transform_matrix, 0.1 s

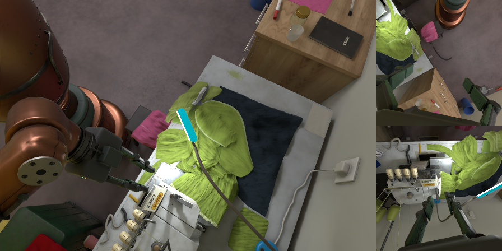R 417 -544 1047, 41 -33 -85, 54 84 -7, 36. L 677 -6 1205, 0 0 -100, 0 100 0, 138. Camera 495 -626 1592, 12 31 -94, 96 -28 3
right matrix: -0.736 0.535 0.414 0.417 0.426 0.842 -0.332 -0.544 -0.526 -0.068 -0.848 1.047; gripper: 0.036
left matrix: -1.000 0.000 0.000 0.677 0.000 1.000 0.000 -0.006 0.000 0.000 -1.000 1.205; gripper: 0.138

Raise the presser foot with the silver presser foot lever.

right matrix: -0.574 0.661 0.483 0.456 0.484 0.750 -0.451 -0.584 -0.660 -0.025 -0.751 1.016
